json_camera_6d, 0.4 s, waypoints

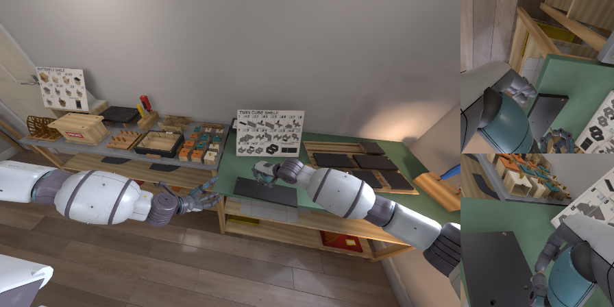R 160 145 845, -4 66 75, -50 -67 56, 0, tips 24 46 132, 28 69 135, 8 56 79. L -67 160 703, 79 -44 43, 0 -71 -70, 119, tips 22 13 152, 30 -129 154, 5 -130 154. Base. Camera 754, 0 -71 -71
{"right": {"position": [0.160, 0.145, 0.845], "rotation": [-0.867, 0.355, -0.350, -0.497, -0.667, 0.555], "gripper": 0.000, "thumb": [0.024, 0.046, 0.132], "index": [0.028, 0.069, 0.135], "middle": [0.008, 0.056, 0.079]}, "left": {"position": [-0.067, 0.160, 0.703], "rotation": [-0.616, -0.554, 0.561, -0.004, -0.709, -0.705], "gripper": 0.119, "thumb": [0.022, 0.013, 0.152], "index": [0.030, -0.129, 0.154], "middle": [0.005, -0.130, 0.154]}, "base": [0.000, 0.000, 0.000]}

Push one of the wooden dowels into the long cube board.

{"right": {"position": [0.159, 0.147, 0.848], "rotation": [-0.867, 0.352, -0.353, -0.497, -0.670, 0.552], "gripper": 0.000, "thumb": [0.025, 0.051, 0.130], "index": [0.029, 0.064, 0.133], "middle": [0.008, 0.056, 0.079]}, "left": {"position": [-0.066, 0.160, 0.703], "rotation": [-0.615, -0.554, 0.561, -0.004, -0.709, -0.705], "gripper": 0.119, "thumb": [0.021, 0.013, 0.152], "index": [0.030, -0.129, 0.154], "middle": [0.006, -0.130, 0.155]}, "base": [0.000, 0.000, 0.000]}
